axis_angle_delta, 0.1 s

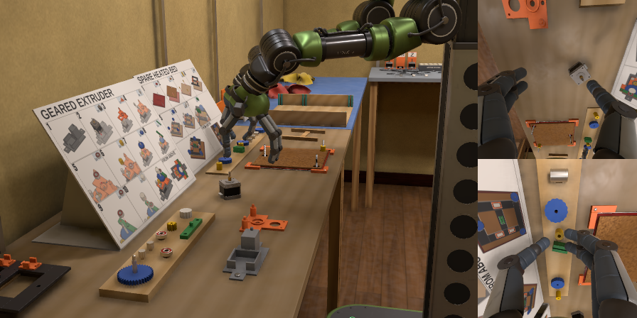R 507 -92 53, 0 0 -100, -100 -8 0, 22, tips 0 -20 146, 12 19 147, -12 18 147. L 368 328 117, 0 0 -100, 99 -14 0, 94, tips 0 56 146, 12 -54 147, -12 -55 147. Base. Camera 80 1456 444, 26 -92 -28, -96 -26 -2

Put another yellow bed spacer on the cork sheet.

right position: -0.1 0.1 -2.0; rotation: 0.77 -0.55 -0.32 0.1; gripper: 2.2; thumb: 0.0 0.0 0.0; index: 0.0 0.1 0.0; middle: 0.0 0.0 0.0
left rotation: -0.51 0.86 0.04 0.1; gripper: 9.4; thumb: 0.0 0.0 0.0; index: 0.0 0.0 0.0; middle: 0.0 0.0 0.0
base: 0.0 0.0 0.0
